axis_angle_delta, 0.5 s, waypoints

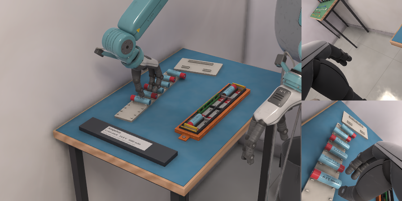R 256 -499 59, -3 0 -100, -99 -16 3, 26, tips 15 26 124, 21 68 126, 4 67 126. L 282 -25 134, 0 0 -100, -100 0 0, 96, tips 15 12 123, 21 -106 124, 4 -106 125. Base. Camera 957 497 736, -50 -70 -51, -80 60 -3

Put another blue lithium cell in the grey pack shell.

right position: 0.5 -2.8 0.0; rotation: -0.04 0.03 1.00 13.6; gripper: 2.6; thumb: 0.0 0.0 0.0; index: 0.0 0.0 0.0; middle: 0.0 0.0 0.0
left position: 0.0 0.0 0.0
base: 0.0 0.0 0.0
